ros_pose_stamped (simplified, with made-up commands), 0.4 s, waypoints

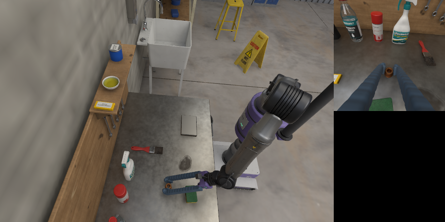R 671 519 38, 65 -5 -76, -8 -100 0, 37. Camera 722 859 1245, 0 -60 -80, -100 -7 6
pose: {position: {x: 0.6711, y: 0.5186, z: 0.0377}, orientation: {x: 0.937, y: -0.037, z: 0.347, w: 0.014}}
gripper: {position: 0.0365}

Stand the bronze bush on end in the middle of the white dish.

pose: {position: {x: 0.7022, y: 0.4719, z: 0.1808}, orientation: {x: 0.937, y: -0.037, z: 0.348, w: 0.013}}
gripper: {position: 0.0248}
